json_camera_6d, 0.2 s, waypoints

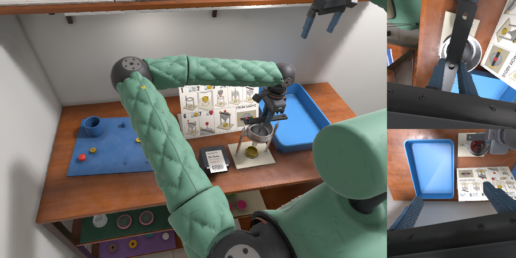R 439 -344 866, -4 66 75, -91 29 -30, 110. L 295 -46 996, -4 66 75, -21 -74 65, 23. Base. Camera 1004, 4 -66 -75
{"right": {"position": [0.439, -0.344, 0.866], "rotation": [0.414, 0.693, -0.591, -0.910, 0.287, -0.300], "gripper": 0.110}, "left": {"position": [0.295, -0.046, 0.996], "rotation": [-0.978, 0.128, -0.165, -0.205, -0.736, 0.645], "gripper": 0.023}, "base": [0.000, 0.000, 0.000]}

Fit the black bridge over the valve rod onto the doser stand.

{"right": {"position": [0.439, -0.344, 0.866], "rotation": [0.414, 0.693, -0.590, -0.910, 0.288, -0.299], "gripper": 0.110}, "left": {"position": [0.299, -0.052, 1.022], "rotation": [-0.980, 0.119, -0.160, -0.195, -0.742, 0.641], "gripper": 0.000}, "base": [0.000, 0.000, 0.000]}
